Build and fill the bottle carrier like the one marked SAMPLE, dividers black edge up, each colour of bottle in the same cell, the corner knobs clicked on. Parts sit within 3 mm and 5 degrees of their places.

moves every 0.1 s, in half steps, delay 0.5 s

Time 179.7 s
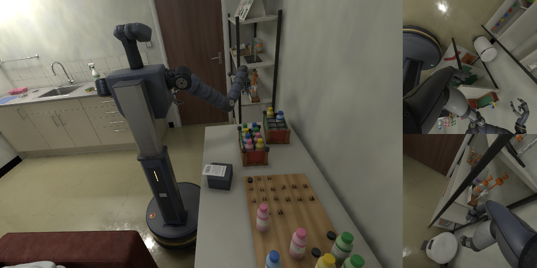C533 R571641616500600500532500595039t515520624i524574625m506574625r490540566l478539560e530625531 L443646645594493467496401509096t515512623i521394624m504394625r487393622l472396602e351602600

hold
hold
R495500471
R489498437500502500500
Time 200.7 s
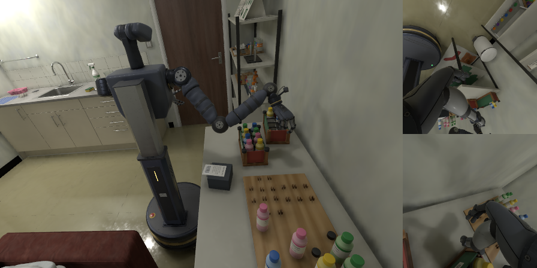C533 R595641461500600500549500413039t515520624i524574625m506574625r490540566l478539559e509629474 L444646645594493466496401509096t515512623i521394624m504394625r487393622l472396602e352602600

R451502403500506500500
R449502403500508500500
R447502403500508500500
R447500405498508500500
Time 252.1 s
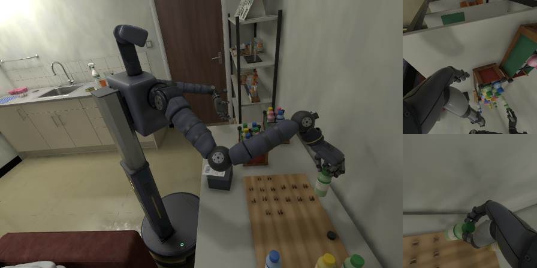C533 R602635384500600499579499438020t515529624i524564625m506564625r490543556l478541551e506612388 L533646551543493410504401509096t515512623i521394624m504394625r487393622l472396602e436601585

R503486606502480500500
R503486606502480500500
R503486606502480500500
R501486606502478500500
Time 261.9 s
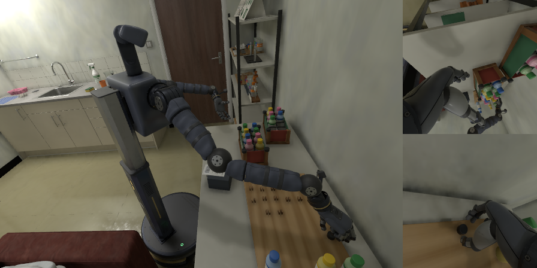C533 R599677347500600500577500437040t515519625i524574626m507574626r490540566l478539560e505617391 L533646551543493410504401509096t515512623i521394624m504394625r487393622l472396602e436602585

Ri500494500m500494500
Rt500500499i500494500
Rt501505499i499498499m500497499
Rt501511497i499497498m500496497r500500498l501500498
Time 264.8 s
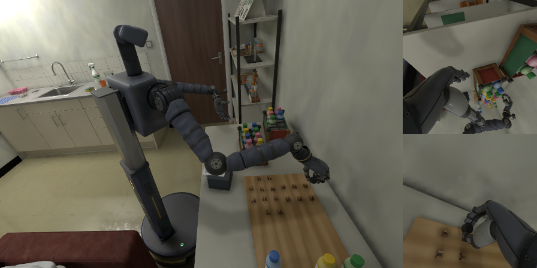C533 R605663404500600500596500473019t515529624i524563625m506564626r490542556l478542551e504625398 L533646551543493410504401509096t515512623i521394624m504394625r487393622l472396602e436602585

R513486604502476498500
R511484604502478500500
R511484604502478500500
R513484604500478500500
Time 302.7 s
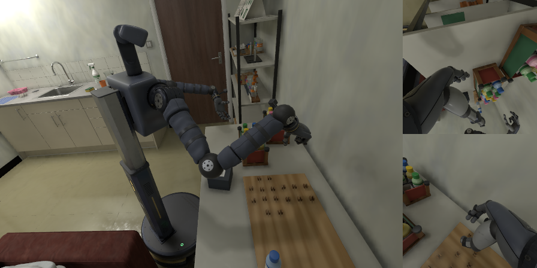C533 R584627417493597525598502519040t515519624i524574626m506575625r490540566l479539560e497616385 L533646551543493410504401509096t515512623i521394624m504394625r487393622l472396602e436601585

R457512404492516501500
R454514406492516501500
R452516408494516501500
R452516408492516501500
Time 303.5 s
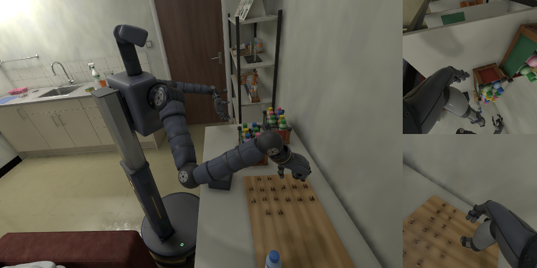C533 R564631371497599517600503496040t515519624i524574626m506575625r490540566l479539560e475622380 L533646551543493410504401509096t515512623i521394624m504394625r487393622l472396602e436601585

R449526413490520500500
R449526413490520500500
R447528415489520502500
R450528419492520501500
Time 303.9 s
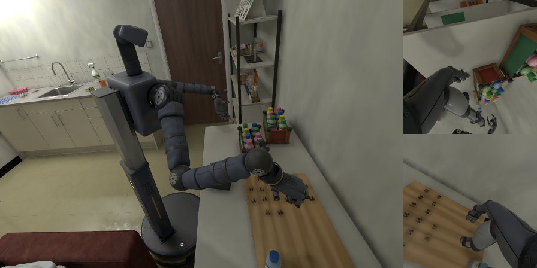C533 R554636351499599511598503482040t515519624i524574626m506575625r490540566l479539560e467623379 L533646551543493410504401509096t515512623i521394624m504394625r487393622l472396602e436601585

R459530435494516501500
R474530456494512501500
R486520479
hold
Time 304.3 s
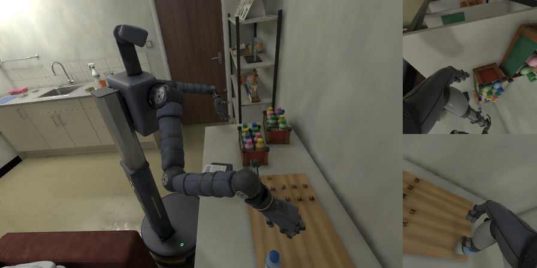C533 R544641333500600505595501469040t515519624i524574626m506575625r490540566l479539560e462623379 L533646551543493410504401509096t515512623i521394624m504394625r487393622l472396602e436601585

hold
hold
hold
hold
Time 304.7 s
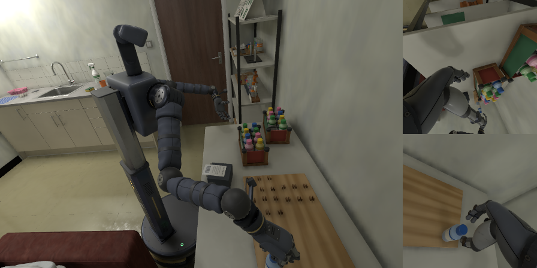C533 R536647321500600500591500459040t515519624i524574626m506575625r490540566l479539560e458623379 L533646551543493410504401509096t515512623i521394624m504394625r487393622l472396602e436601585

hold
R502500502
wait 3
R500506502t500506500i500494500m500495500
R499516506500500498500
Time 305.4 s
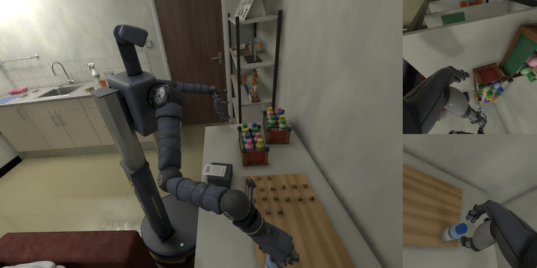C533 R536647321500600500591500459040t515519624i524574626m506575625r490540566l479539560e458623379 L533646551543493410504401509096t515512623i521394624m504394625r487393622l472396602e436601585

R499530504i500494500
R500536502t500505500i500494500m500495500
R500526500t500504500i500494500m500495500
Rt500504500i500494500
Rt500502500i500498500m500495500
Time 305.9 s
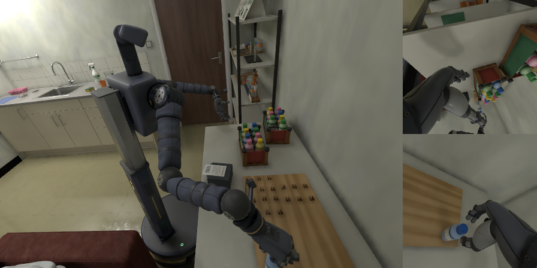C533 R536648321500600500591500459038t515520625i524573626m506574625r490540566l479539560e458623379 L533646551543493410504401509096t515512623i521394624m504394625r487393622l472396602e436601585

Rt501500500m500495500
Rt501503499i500496499m501500500
Rt501510497i499493498m500498498r500500499l500500499
Rt501517496i499491498m500496498r500500497l500500497
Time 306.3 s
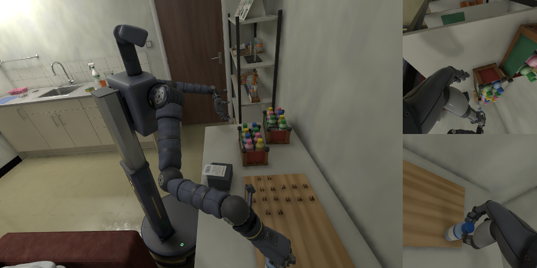C533 R536654322501600500591500459024t515527625i524565626m506567625r490540566l479539560e457626381 L533646551543493410504401509096t515512623i521394624m504394625r487393622l472396602e436601585

Rt501515496l501500497
Rm500495498r500500497
Ri498491497m500494498r500500497l501501498
Rl500500498
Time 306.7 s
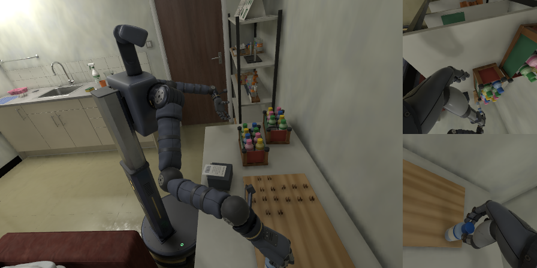C533 R536654321501600500591500459023t515526625i524563626m506564626r490540566l479539560e457626381 L533646551543493410504401509096t515512623i521394624m504394625r487393622l472396602e436601585

hold
R501496504t502515496r500500497l500500498
R513480517l500501498
R526464535i498491497r500501497
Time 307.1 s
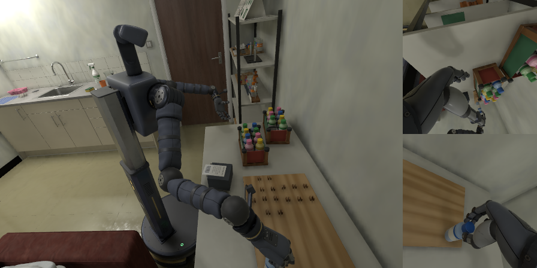C533 R536654321501600500591500459020t515528624i524563626m506564625r490540562l479540556e457626382 L533646551543493410504401509096t515512623i521394624m504394625r487393622l472396602e436601585

R544464559500498500500t502517495i498490497m500493497r500501498l500501498
R556470580500494500500t502518495i498489497r500501498l500501498
R561476589500494500500t502519495m500492497r500501498
R560480591500494500500t502519494i498489496
R559482590500492500500r500501499
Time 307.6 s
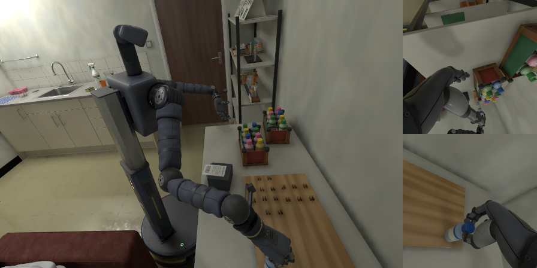C533 R538652324501600500591500459020t515528624i524563626m506564625r490540559l478540553e458626382 L533646551543493410504401509096t515512623i521394624m504394625r487393622l472396602e436601585

R556482592500492500500
R554482593500492500500
R552480595502490500500r499502499
R550482595502488500500
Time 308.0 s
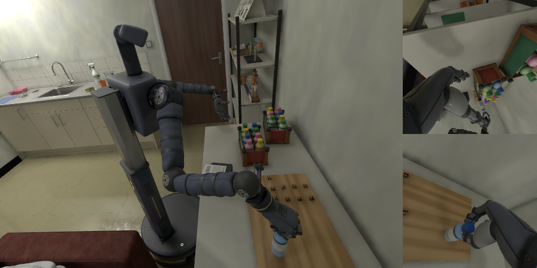C533 R548647339500600500592500462020t515528624i524563626m506564625r490541557l478541552e461628383 L533646551543493410504401509096t515512623i521394624m504394625r487393622l472396602e436601585

R550482595500488498500
R545482598500488500500
R543480599500486500500
R541482599500486500500
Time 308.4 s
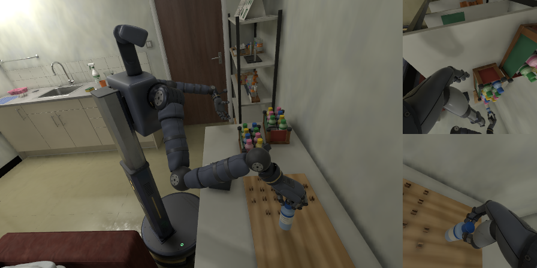C533 R561643359500600499594500467020t515528624i524563626m507564625r490542556l478541551e469629385 L533646551543493410504401509096t515512623i521394624m504394625r487393622l472396602e436601585

R539482599502486500500
R536482600502484500500
R536482602500482498500
R534480602500482498500e551480509
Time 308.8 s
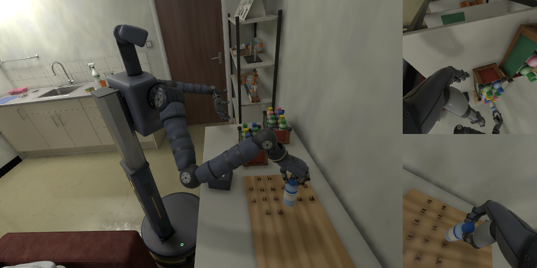C533 R573639383500600499597500477020t515528624i524563626m507564625r489543556l478542551e480628387 L533646551543493410504401509096t515512623i521394624m504394625r487393622l472396602e436601585

R530480601502482500500e553476510
R528482603502482500500
R525482604502480500500
R523482606500478498500t503519495
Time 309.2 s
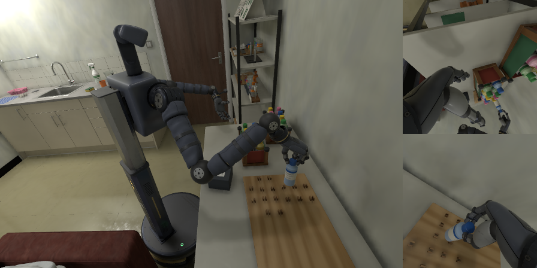C533 R581635405500600499599500488020t514528624i524563626m507564625r489543556l478542551e491626390 L533646551543493410504401509096t515512623i521394624m504394625r487393622l472396602e436601585

R521482606502478498500
R519482605502478500500
R517480607502478500500
R514480608502476498500
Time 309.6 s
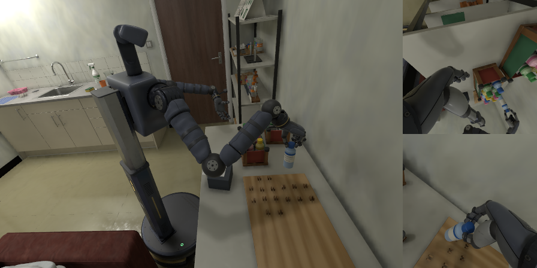C533 R588632428500600500600500502020t515528624i524563626m507564625r489543556l478542551e504620393 L533646551543493410504401509096t515512623i521394624m504394625r487393622l472396602e436601585

R512480608502474498500
R511482608502474500500
R508482609500474500500
R504482609500474498500
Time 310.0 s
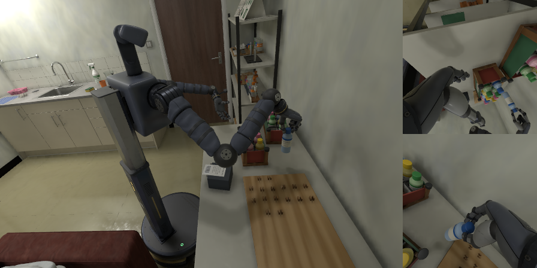C533 R592628449500600499599500517020t515528625i524563626m507564625r489543556l478542551e513617399 L533646551543493410504401509096t515512623i521394624m504394625r487393622l472396602e436601585

R502486608502472498500
R500500608502472500500
R500514600502474500500
R500524567500482498500
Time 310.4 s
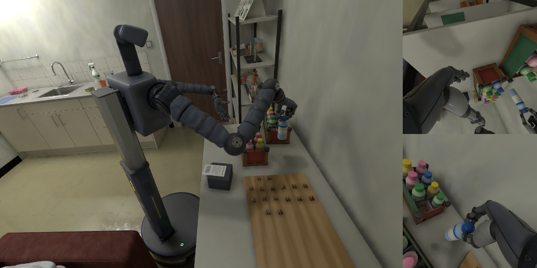C533 R595625472499600500594501535020t515528625i524563626m507564625r489543556l478542551e524614412 L533646551543493410504401509096t515512623i521394624m504394625r487393622l472396602e436601585

R498528530500492498500
R499524508
R497516504502498500500
R499510504
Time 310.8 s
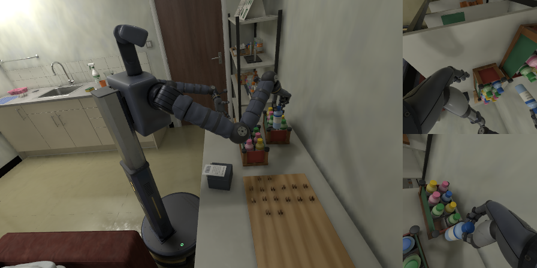C533 R596623496499600500584501554020t515528625i524563626m507564625r489543556l478542551e530612429 L533646551543493410504401509096t515512623i521394624m504394625r487393622l472396602e436601585

R499506504
hold
hold
hold
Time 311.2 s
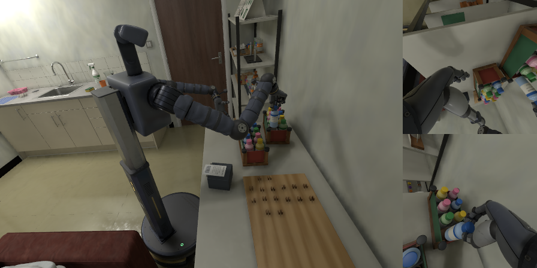C533 R596629506500600500579500561020t515528625i524563626m507564625r489543556l478542551e530614436 L533646551543493410504401509096t515512623i521394624m504394625r487393622l472396602e436601585

hold
hold
R500502502
R502508502
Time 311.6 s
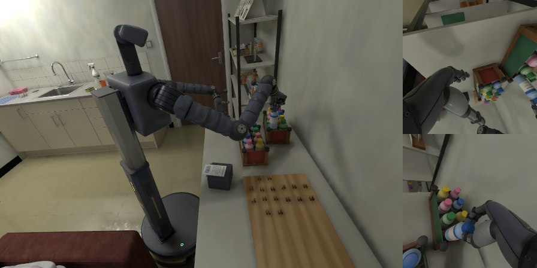C533 R596630507500600500579500561020t515528625i524563626m507564625r489543556l478542551e530615436 L533646551543493410504401509096t515512623i521394624m504394625r487393622l472396602e436601585

R500520502
R500534500
R498552500
R498564500
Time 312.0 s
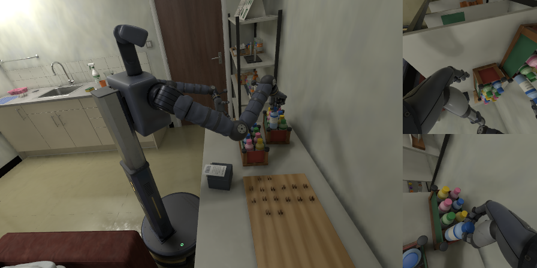C533 R596630506500600500579500561020t515528625i524563626m507564625r489543556l478542551e530615436 L533646551543493410504401509096t515512623i521394624m504394625r487393622l472396602e436601585

R500564498
R500556500
R498540502
R498524500
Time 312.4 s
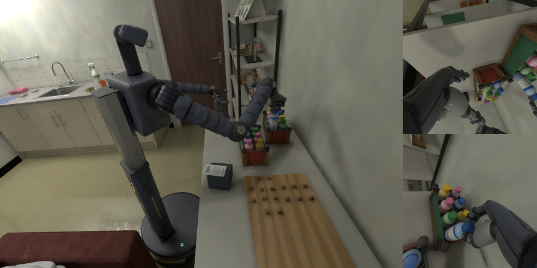C533 R596635507500600500579500561020t515528625i524563626m507564625r489543556l478542551e529616436 L533646551543493410504401509096t515512623i521394624m504394625r487393622l472396602e436601585

hold
R500500500
hold
hold
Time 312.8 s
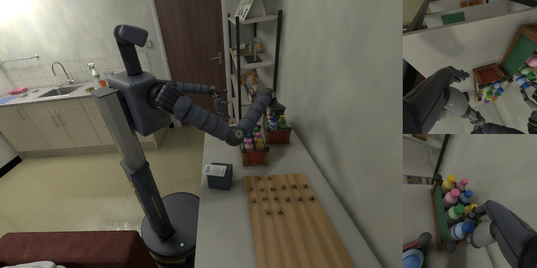C533 R596650507499600500579500561020t515528625i524563626m507564625r489543556l478542551e525622435 L533646551543493410504401509096t515512623i521394624m504394625r487393622l472396602e436601585

Rt501510497i499495498m499496498
Rt499500500i500499500m500499500
Rt500498500i500501500m500502500
Rt500497500i500503500m501503500
Rt500497500i500504500m500504500
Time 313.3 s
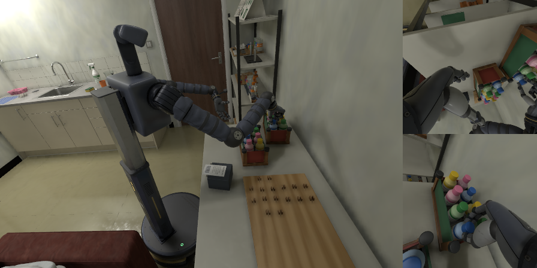C533 R596652507500600500579500561020t515528625i524563626m506564625r489543556l478542551e524622434 L533646551543493410504401509096t515512623i521394624m504394625r487393622l472396602e436601585

Rt500493500i500509500m500508500r500499502l500500502
Ri499508500m500508500r501496504l500499504
Rm500505500r500499505l500499503
Rr501497505l501498505
Rr500500506l501500503
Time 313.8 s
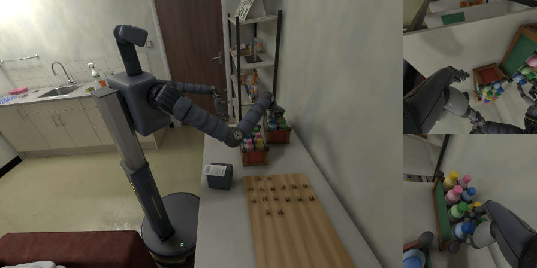C533 R596652507500600500579500561025t515526625i524565626m507567625r489543556l478542551e524622435 L533646551543493410504401509096t515512623i521394624m504394625r487393622l472396602e436601585

R500486500
R500458500l500500502
R485436493r500500502
R459430480
